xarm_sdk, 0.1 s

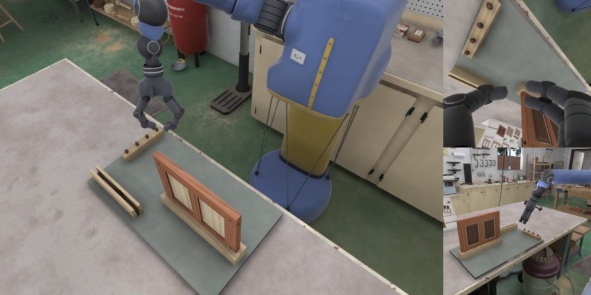R 732 -241 198, 31 25 -92, -59 81 3, 30, tips 0 -28 159, 15 24 160, -15 24 160. Base. Camera 1107 356 890, -48 -42 -77, -63 77 -3
arm.set_servo_cartesian([731.6, -240.6, 198.3, 178.4, 23.6, -144.8])
arm.set_gripper_position(165)
arm.move_thumb(0.0, -28.3, 158.9)
arm.move_index(15.2, 23.9, 160.2)
arm.move_middle(-15.2, 23.7, 160.3)
base.move(0.0, 0.0, 0.0)

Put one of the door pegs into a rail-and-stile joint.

arm.set_servo_cartesian([719.1, -263.2, 185.8, 176.3, 24.6, -151.1])
arm.set_gripper_position(140)
arm.move_thumb(0.0, -24.4, 157.4)
arm.move_index(15.2, 22.0, 159.2)
arm.move_middle(-15.2, 21.7, 159.3)
base.move(-0.1, 0.0, 0.0)
